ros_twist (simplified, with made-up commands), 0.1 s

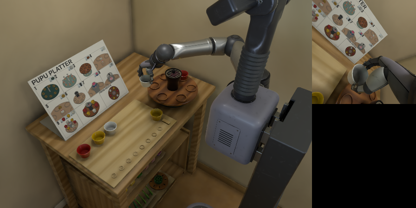R 533 -163 186, 0 0 -100, 99 -15 0, 48, tips 13 9 104, 20 70 106, 5 69 105, -9 36 47. Base. Camera -109 624 975, 44 -59 -68, -80 -60 0

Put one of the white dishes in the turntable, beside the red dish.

twist: {linear: {x: -0.115, y: -0.197, z: 0.016}, angular: {x: 0.01, y: -0.01, z: -0.11}}
gripper: {position: 0.033}
thumb: {thumb_x: 0.000, thumb_y: 0.000, thumb_z: 0.000}
index: {index_x: 0.000, index_y: 0.000, index_z: 0.000}
middle: {middle_x: 0.000, middle_y: 0.000, middle_z: 0.000}
ring: {ring_x: 0.000, ring_y: 0.000, ring_z: 0.000}
cmd_vel: {linear: {x: 0.000, y: 0.000}, angular: {z: 0.00}}
